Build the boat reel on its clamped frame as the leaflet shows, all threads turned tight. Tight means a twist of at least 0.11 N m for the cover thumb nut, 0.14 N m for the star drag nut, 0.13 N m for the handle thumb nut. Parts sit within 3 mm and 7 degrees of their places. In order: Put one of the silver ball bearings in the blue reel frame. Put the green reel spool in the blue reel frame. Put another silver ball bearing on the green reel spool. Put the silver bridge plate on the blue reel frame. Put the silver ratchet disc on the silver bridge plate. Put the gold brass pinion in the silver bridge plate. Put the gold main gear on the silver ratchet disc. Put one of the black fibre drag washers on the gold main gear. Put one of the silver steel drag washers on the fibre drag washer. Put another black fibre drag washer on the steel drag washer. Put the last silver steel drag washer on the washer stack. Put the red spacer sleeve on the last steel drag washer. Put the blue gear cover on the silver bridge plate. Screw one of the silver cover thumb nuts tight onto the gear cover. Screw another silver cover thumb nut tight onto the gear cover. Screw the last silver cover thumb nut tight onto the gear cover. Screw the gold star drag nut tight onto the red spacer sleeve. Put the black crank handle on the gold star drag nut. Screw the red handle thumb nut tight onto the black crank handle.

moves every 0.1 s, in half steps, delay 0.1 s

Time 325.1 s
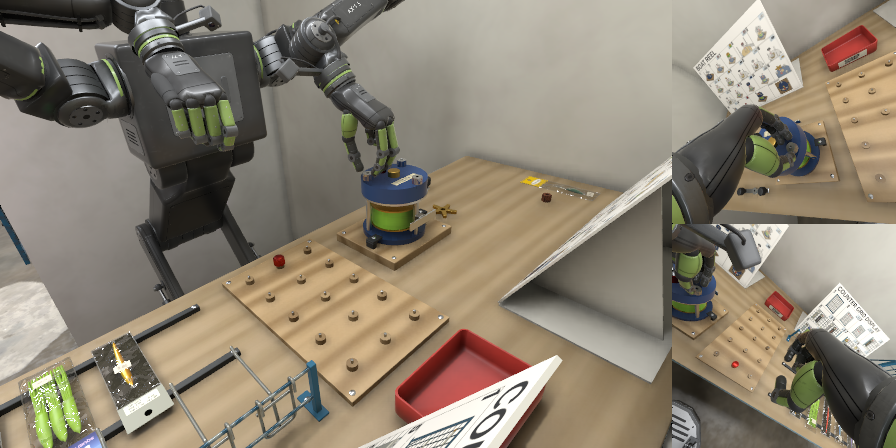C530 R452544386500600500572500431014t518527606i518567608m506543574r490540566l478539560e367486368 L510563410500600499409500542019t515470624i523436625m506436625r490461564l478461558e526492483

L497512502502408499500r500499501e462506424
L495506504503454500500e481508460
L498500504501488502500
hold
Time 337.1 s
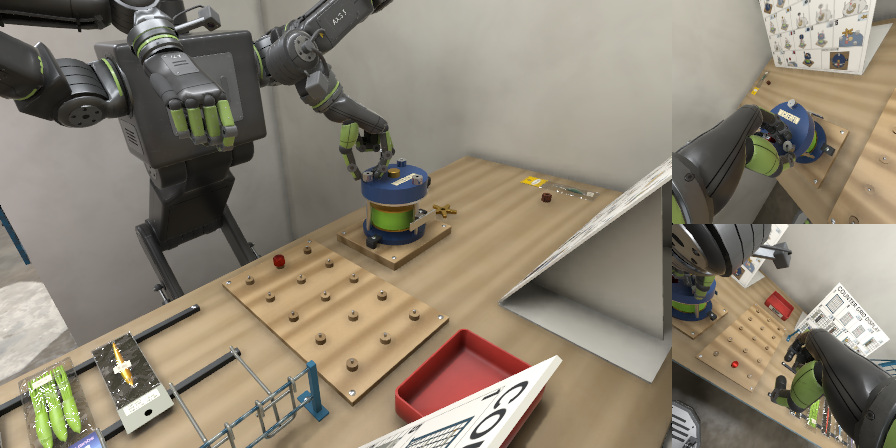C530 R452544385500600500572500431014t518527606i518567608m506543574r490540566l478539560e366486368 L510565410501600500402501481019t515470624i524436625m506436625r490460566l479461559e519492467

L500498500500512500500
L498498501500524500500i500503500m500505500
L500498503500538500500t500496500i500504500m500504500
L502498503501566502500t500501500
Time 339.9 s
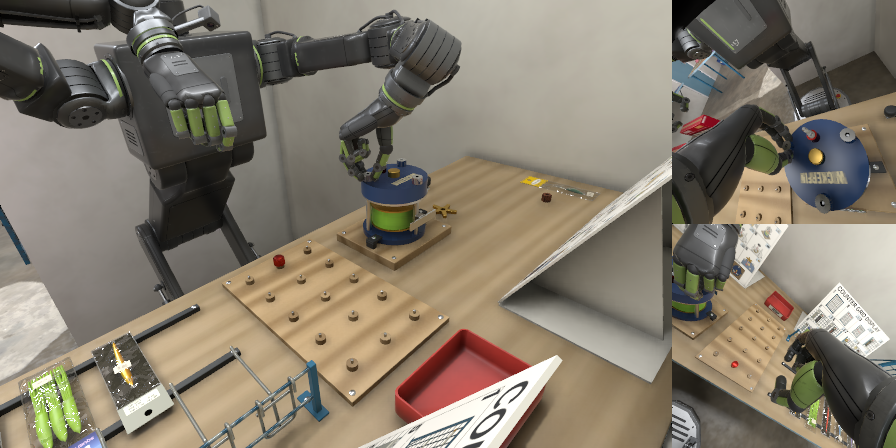C530 R452544385500600500572500431014t518527606i518567608m506543574r490540566l478539560e366486368 L510565408500600499588500452009t514465623i523440625m506442624r490458556l478459551e528519467

L499500506503492500500t501492498i500504499m500504499r500499500e500494500
L501498504503478500500t501498500i500501500m500501500r500499500
L501494504502442499500t500501500i500498500m500498500r500501500
L501488504499408498500t501502500i499497500m500497500r500501500e536492577
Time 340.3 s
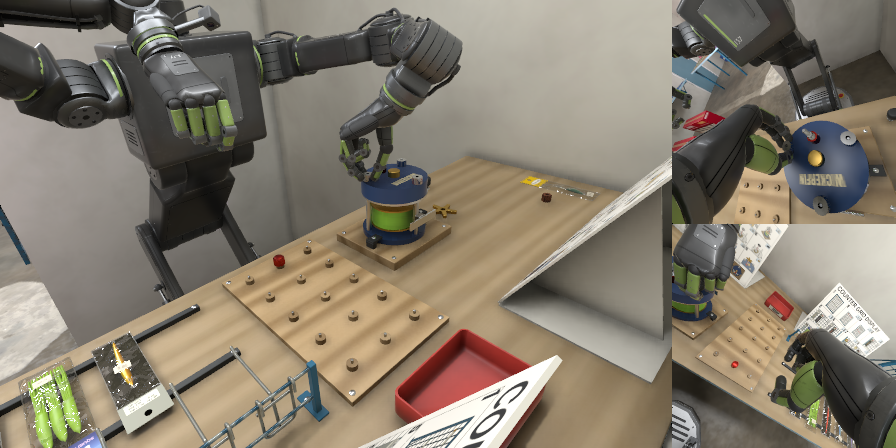C530 R452544385500600500572500431014t518527606i518567608m506543574r490540566l478539560e366486368 L510565408500600500591500458010t513465624i524440625m506441625r490457556l478459551e529518468

L502486506497390500500e539486598
L502484506498386501500i500499500e532484605
L501488504498386501500t500501500m500501499e521478601
L500492503498390501500e510468589
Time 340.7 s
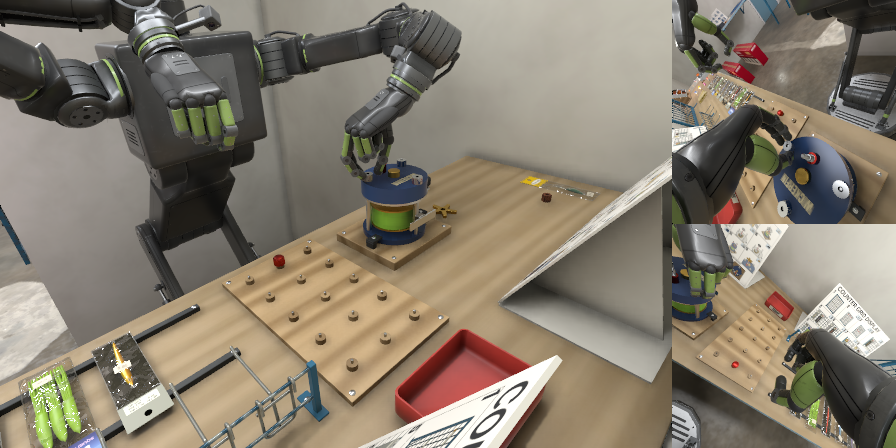C530 R452544386500600500572500431014t518527606i518567608m506543574r490540566l478539560e366486368 L511563409501600500595499532015t514467624i523437625m506437625r490458556l478459551e536516487

L497496502498402501500i500501500e499456570
L496496501498412501500
L496496501497420500500i500501500e486446532
L498496501497426500500
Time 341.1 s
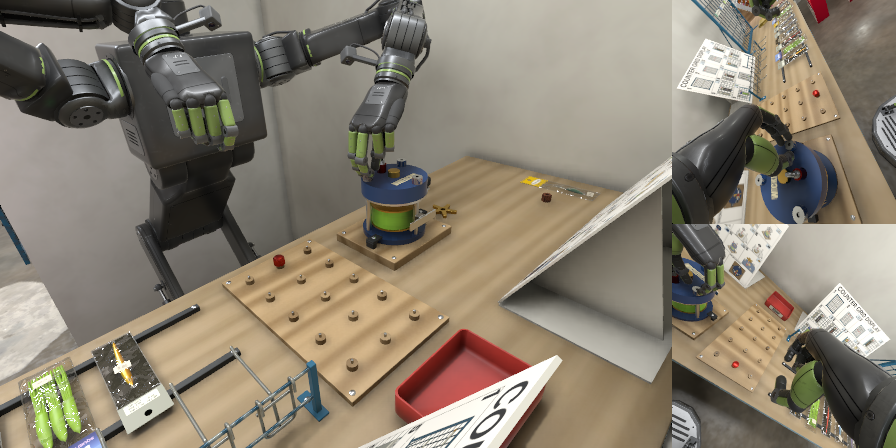C530 R452544386500600500572500431014t518527606i518567608m506543574r490540566l478539560e366486368 L511562410501600501548499588015t514468624i523438625m506438624r490458556l478459551e536507502

L498496501498430501500e476438505
L497496502498428501500t501501500i500499500m500498500r500502502l501502502e480452492
L496496501497426500500t501502500r500501506l500502505e494484485
L497496500499424498500i500498501m500498501r500500505e504512472
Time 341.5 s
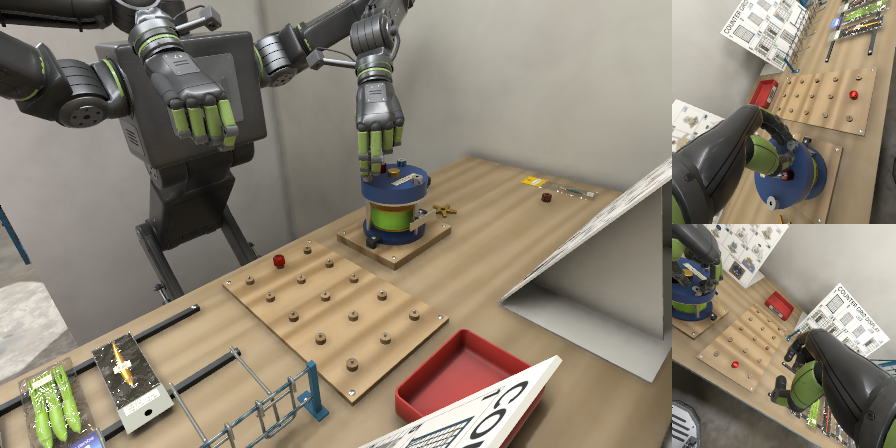C530 R452544386500600500572500431014t518527606i518567608m506543574r490540566l478539560e366486368 L511562410500600500496500600015t514468624i523438625m506438624r490459557l479459551e532495504

L497498500500420500500t501502501r500500503e503518453
L497498500498406501500r500500502l500500502
L497498500498394501500r500500502
L494502499500388500500r500500502l501500502e456468396
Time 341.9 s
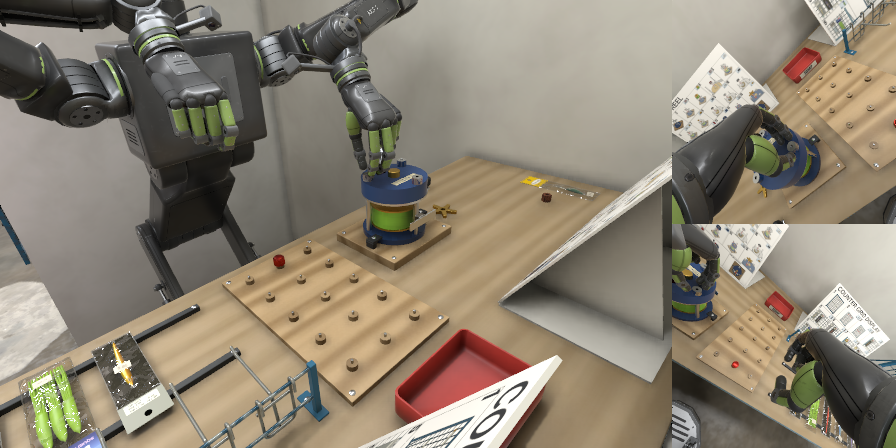C530 R452544386500600500572500431014t518527606i518567608m506543574r490540566l478539560e367486368 L511562410500600500439500579020t515471624i523436626m506436625r490460562l478461556e532496495

L493506500500388500500r500500502
L496510501500388500500r500500502l500500502e446484398
L497512502502398499500r500500502l500500502e449492413
L497506502502438499500
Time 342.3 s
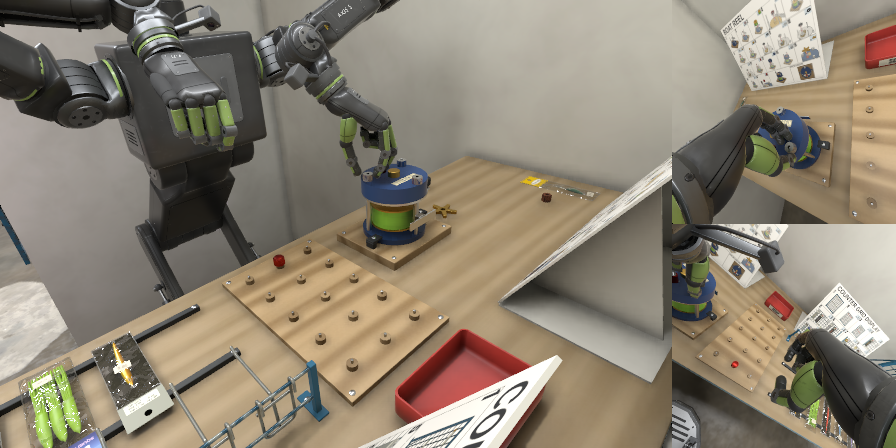C530 R452544385500600500572500431014t518527606i518567608m506543574r490540566l478539560e366486368 L510564410500600499400500508020t515471625i523436626m506436625r490459565l479461558e522491474

hold
hold
Lt500498500i500502500m500501500
L500498503501506502500t500494500i500506500m500505500
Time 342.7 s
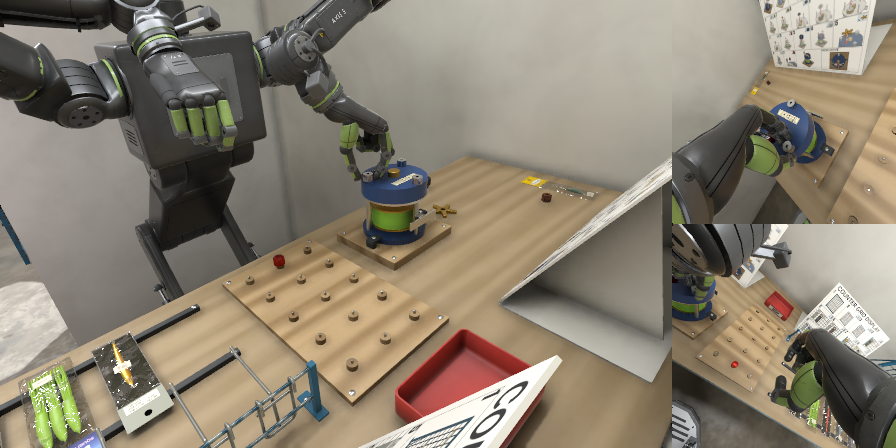C530 R452544385500600500572500431014t518527606i518567608m506543574r490540566l478539560e366486368 L510565410501600499402500480020t515471625i523436626m506436625r490459566l479461560e518492467

L501498502501514502500i500506500
L500498503500524500500t500495500m500505500
L500498503499536498500t501494498i499504498m500501499
L502498503500566500500t501489496i499506497m500503498r500500497l500500497
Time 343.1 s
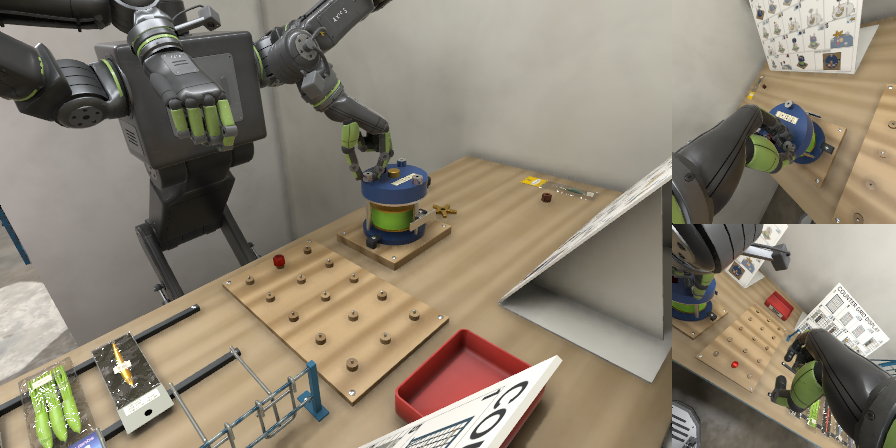C530 R452544385500600500572500431014t518527606i518567608m506543574r490540566l478539560e366486368 L510565410500600500400500490012t515467625i524440626m506441625r490459566l479461560e520491469

L502498503500592500500t501491496m500502498l501500497e541502577
L504498505500604500500t501489496i499507498m500503498r500500497
L504498505500608500500t501487495i499508497m500503498r500500497l501499498
L502498503500606500500t501486495m500504498l500500498e539532598
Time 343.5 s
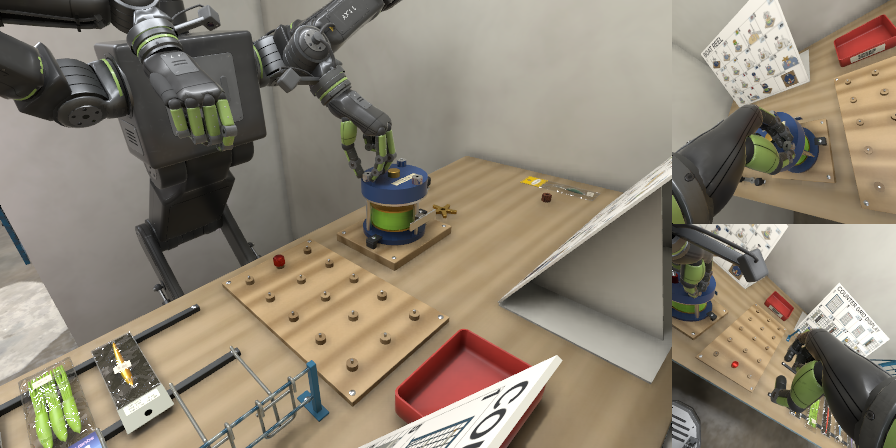C530 R452544385500600500572500431014t518527606i518567608m506543574r490540566l478539560e366486368 L510565410500600500413500550010t516465624i524440625m506442624r491460563l479461557e527493484

L504498502500602500500i498510497r499500497l500500498e525524586
L504496502500590500500t500486496r499500497l500500498
L502496503500580500500e514522547
L504498502500574500500r500499497l500499498
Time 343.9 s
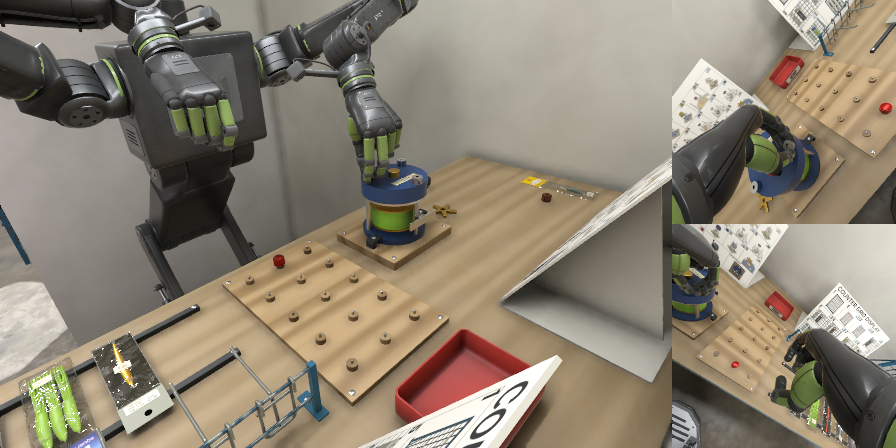C530 R452544386500600500572500431014t518527606i518567608m506543574r490540566l478539560e366486368 L510565410500600500471500596008t516464623i524439626m506442624r490460560l479460554e533498501

L504500502500570503500e509526516
L502500503500568503500
L501500502500566500500i498512496r500499499l500499499
L501500502501572502500
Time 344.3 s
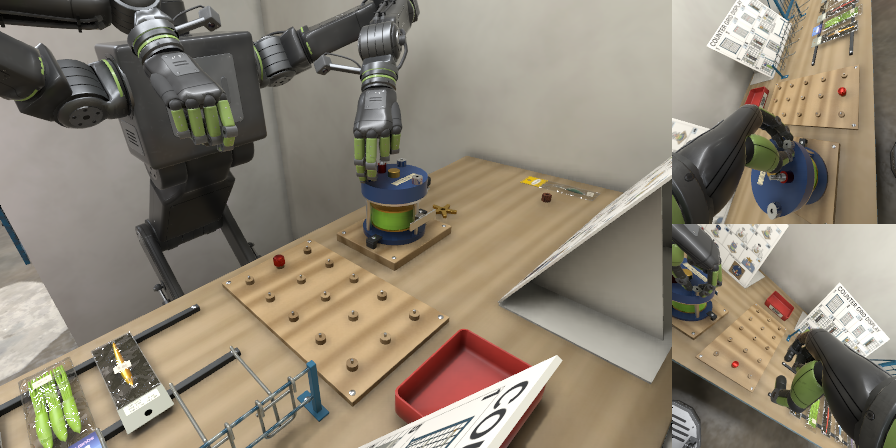C530 R452544386500600500572500431014t518527606i518567608m506543574r490540566l478539560e366486368 L510565410500600499524500597008t516463624i524439626m506442624r490459557l478459552e536504505

L501500502501580502500e509544461
L500500503503588500500r500499499
L500502503503598500500
L500502503501606502500e487528408
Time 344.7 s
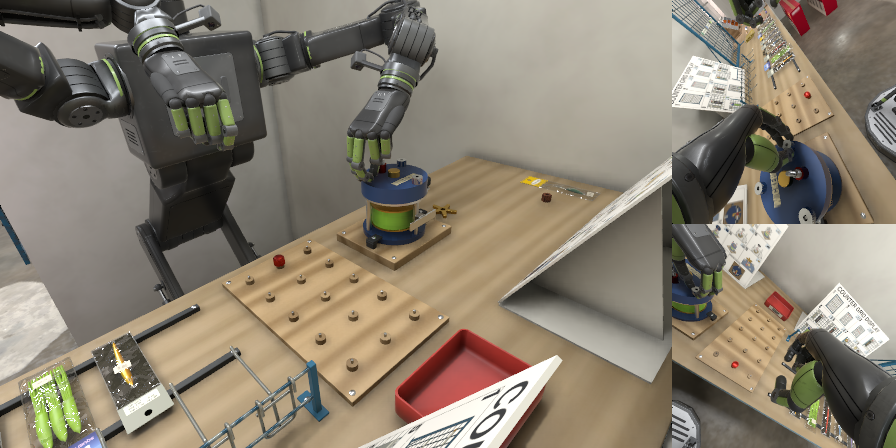C530 R452544385500600500572500431014t518527606i518567608m506543574r490540566l478539560e366486368 L511565409501600499573500568008t515463624i525439626m506441624r490458556l478458551e537513497

L498500504501608502500
L498500504503610500500e466510396
L496500505504608499500
L496500505503596500500
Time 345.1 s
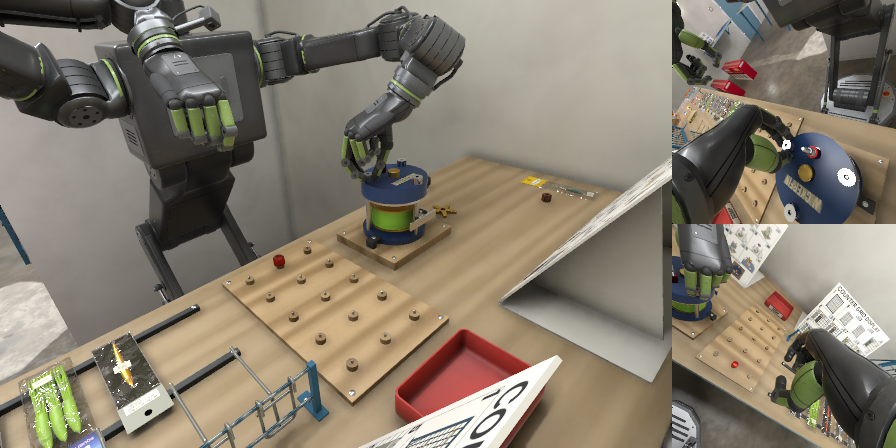C530 R452544385500600500572500431014t518527606i518567608m506543574r490540566l478539560e366486368 L511565409500600498600500495008t513463624i525440626m506440624r490458556l478458551e533518478

L498500504503554500500t505487495i497509496m500506498
hold
hold
Lt504485495i499508497m500503499
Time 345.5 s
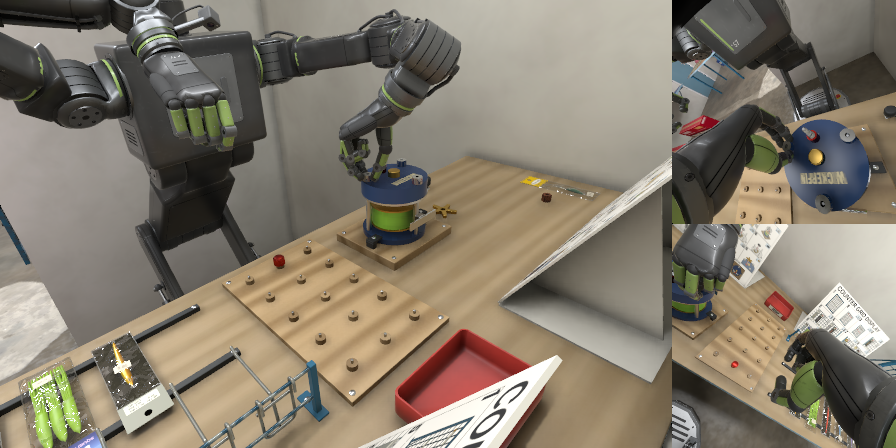C530 R452544385500600500572500431014t518527606i518567608m506543574r490540566l478539560e366486368 L510565408500600499588500452009t514465624i523441625m506442624r490458556l478458551e528519467

L501498504500498500500t503490497i499505498m500502499
L501498504500490500500t501498500i500501500m500501500e503494508
L502498506500472500500t500502500i500498500m500499500e511494519
L502492506499434498500t500504500i500497500m500496500
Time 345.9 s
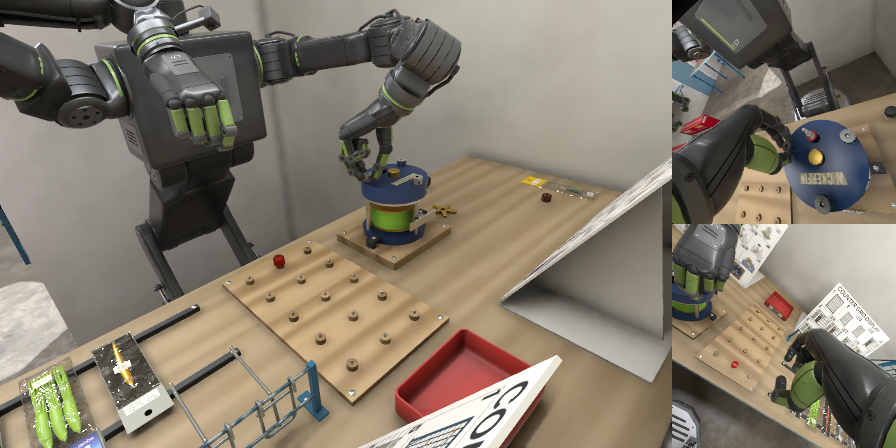C530 R452544385500600500572500431014t518527606i518567608m506543574r490540566l478539560e366486368 L510565409500600499589500454010t513466624i524441625m506442624r490458556l478458551e528518467

L502488506499402498500i500497500e538492583
L504484505500388500500e536484600
L502486503498386501500e528480603
L500490503497386500500e520478602
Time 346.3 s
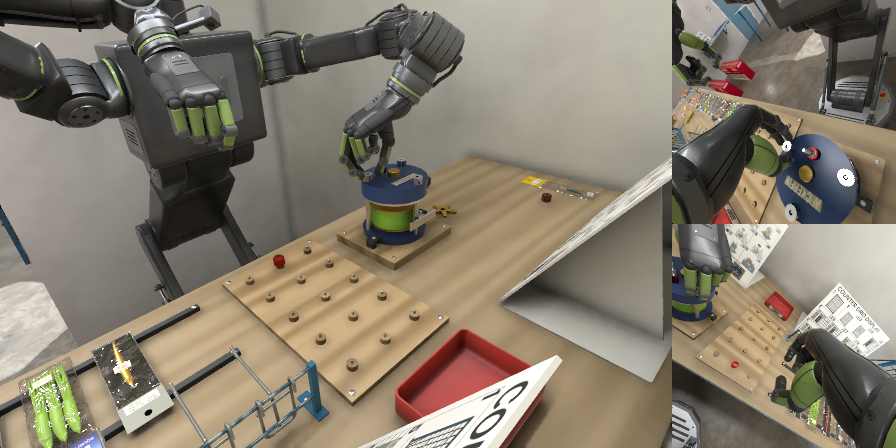C530 R452544386500600500572500431014t518527606i518567608m506543574r490540566l478539560e366486368 L511563409501600500599499515017t513469624i524438625m506437625r490458556l478458551e535516483

L498494501497390500500e509468590
L498494501497402502500m500502499e498452568
L498494501497414502500i499500500m500501500
L498496501497422500500
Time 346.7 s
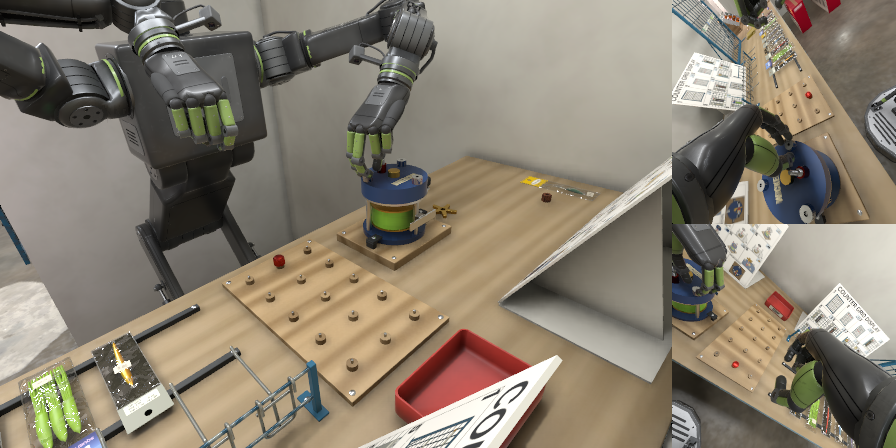C530 R452544386500600500572500431014t518527606i518567608m506543574r490540566l478539560e366486368 L511562410501600501559499581017t513470624i524437625m506438624r490458556l478458551e537509501

L496498501497428500500t501501500i500499500m500499501r500502503l500501503e479440515
L496496501497430500500r500503503l500501504
L497496502498430501500r500502503e480456492
L496496501498430501500m500499500r500500502l501502503e494488485
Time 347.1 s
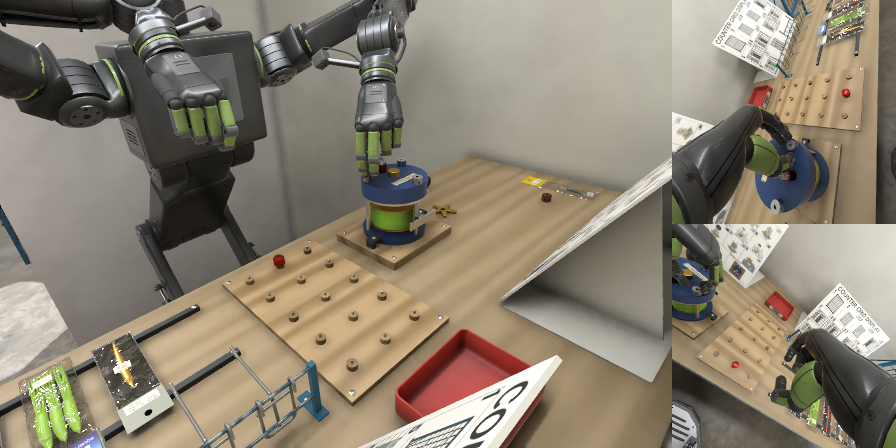C530 R452544386500600500572500431014t518527606i518567608m506543574r490540566l478539560e366486368 L511562410500600500507500600018t514470624i523437625m506438625r490459558l478459554e533496505

L497496500498426501500r500499504l501501503e504512472
L497496500500422500500m500499500r500499504l501501503e505518456
L497498500500408500500r500500504
L496498501499396498500l500500502
